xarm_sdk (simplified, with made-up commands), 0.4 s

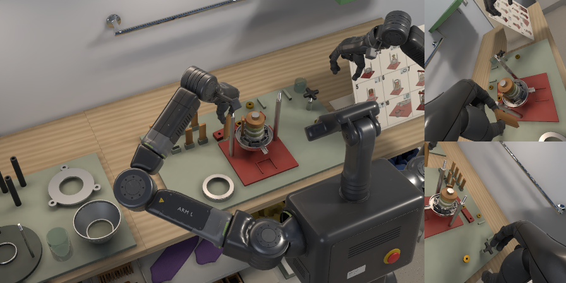R 460 -259 284, 0 0 -100, 87 50 0, 43, tips 15 18 124, 23 76 125, 6 76 125, -9 40 66, -21 39 59. L 471 122 254, 2 1 -100, -47 88 1, 6, tips 15 -33 124, 15 -63 125, 7 -44 64, -10 -42 58, -22 -41 52. Base. Camera -571 635 1434, 61 -28 -74, -42 -91 -1
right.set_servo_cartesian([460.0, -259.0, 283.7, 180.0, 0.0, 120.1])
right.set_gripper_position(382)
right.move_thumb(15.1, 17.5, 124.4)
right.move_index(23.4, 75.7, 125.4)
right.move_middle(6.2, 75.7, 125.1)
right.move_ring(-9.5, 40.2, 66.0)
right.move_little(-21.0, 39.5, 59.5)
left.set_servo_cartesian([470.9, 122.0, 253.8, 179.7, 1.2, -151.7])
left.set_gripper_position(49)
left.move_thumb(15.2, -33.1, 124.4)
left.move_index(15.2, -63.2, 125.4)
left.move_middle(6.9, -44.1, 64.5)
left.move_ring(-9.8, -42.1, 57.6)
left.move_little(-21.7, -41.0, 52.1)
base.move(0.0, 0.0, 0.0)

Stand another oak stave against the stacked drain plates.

right.set_servo_cartesian([460.5, -260.0, 283.1, 179.9, 0.0, 120.1])
right.set_gripper_position(379)
right.move_thumb(15.0, 17.8, 124.4)
right.move_middle(6.1, 75.8, 125.1)
right.move_ring(-9.5, 40.1, 65.9)
right.move_little(-21.6, 39.5, 59.6)
left.set_servo_cartesian([466.1, 18.6, 311.8, 179.8, 1.4, -131.8])
left.set_gripper_position(0)
left.move_thumb(15.8, -40.1, 122.6)
left.move_index(16.2, -56.4, 124.2)
left.move_ring(-10.1, -41.5, 58.2)
left.move_little(-21.2, -40.6, 52.1)
base.move(-0.1, -0.1, 0.0)
